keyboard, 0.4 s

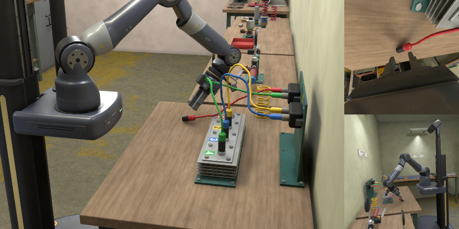R 77 595 1596, -58 79 -21, 22 -9 -97, 38. Base. Camera 659, 0 37 93, 100 0 0

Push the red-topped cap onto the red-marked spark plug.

> a3 r1 s8 e15 l6
